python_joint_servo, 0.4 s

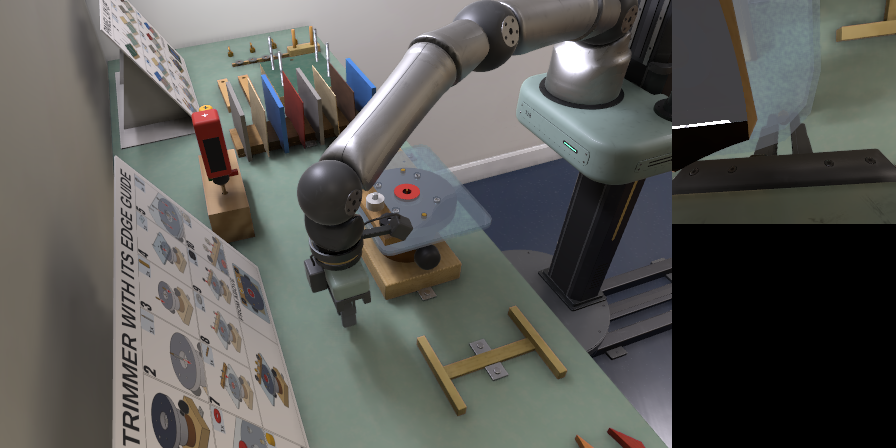R joints -19 75 24 34 -22 76 -146, 683 326 30, -5 1 -100, 3 100 1, 14. Torso joints 525. Base. Camera 837 805 641, -22 -72 -66, -94 33 -5
arm.servo_j([-0.340, 1.308, 0.421, 0.598, -0.383, 1.321, -2.542])
arm.gripper.move(0.014)
torso.move(0.525)
base.move(0.000, 0.000, 0.000)

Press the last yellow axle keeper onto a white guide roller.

arm.servo_j([-0.247, 1.156, 0.474, 0.686, -0.298, 1.376, -2.495])
arm.gripper.move(0.000)
